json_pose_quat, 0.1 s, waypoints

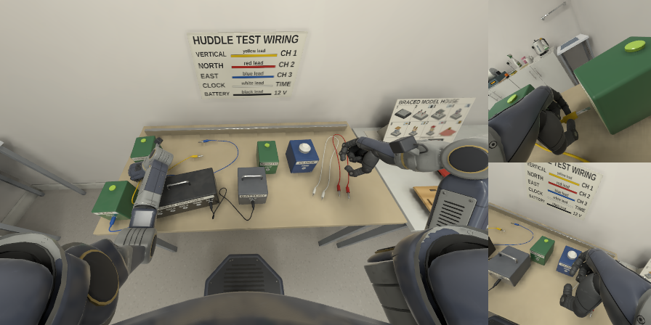R 373 -298 306, 0 34 -94, 100 0 0, 9, tips 18 30 106, 18 64 108, 6 43 74, -10 40 66, -22 39 60. L 520 466 35, 15 23 -96, 12 -97 -21, 2, tips 18 -34 106, 18 -57 108, 6 -45 62, -11 -43 55, -22 -42 50. Base. Camera 106 -2 701, 58 -1 -81, -2 -100 0
{"right": {"position": [0.373, -0.298, 0.306], "rotation": [0.122, -0.696, -0.697, -0.124], "gripper": 0.009, "thumb": [0.018, 0.030, 0.106], "index": [0.018, 0.064, 0.108], "middle": [0.006, 0.043, 0.074], "ring": [-0.010, 0.040, 0.066], "little": [-0.022, 0.039, 0.060]}, "left": {"position": [0.520, 0.466, 0.035], "rotation": [0.110, -0.989, -0.050, -0.083], "gripper": 0.002, "thumb": [0.018, -0.034, 0.106], "index": [0.018, -0.057, 0.108], "middle": [0.006, -0.045, 0.062], "ring": [-0.011, -0.043, 0.055], "little": [-0.022, -0.042, 0.050]}, "base": [0.000, 0.000, 0.000]}

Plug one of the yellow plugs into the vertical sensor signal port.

{"right": {"rotation": [0.121, -0.696, -0.697, -0.125], "thumb": [0.018, 0.029, 0.106], "index": [0.017, 0.065, 0.108], "little": [-0.021, 0.039, 0.059]}, "left": {"gripper": 0.000, "thumb": [0.018, -0.042, 0.103], "index": [0.020, -0.049, 0.103], "middle": [0.006, -0.045, 0.063], "ring": [-0.010, -0.043, 0.055], "little": [-0.022, -0.043, 0.051]}, "base": [0.000, 0.000, 0.001]}
